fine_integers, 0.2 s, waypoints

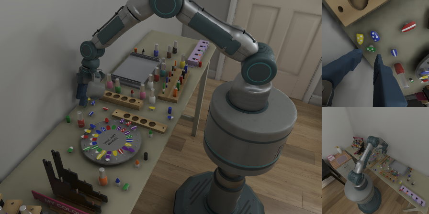R 612 388 843, 4 32 -95, -92 39 9, 34. Base. Camera -248 969 1672, 46 -61 -64, -78 -63 5
61228,38815,84284,-15932,24328,3585,3405,0,0,0

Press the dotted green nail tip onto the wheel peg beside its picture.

61160,38846,84294,-15895,24335,3544,3404,3,-2,-1
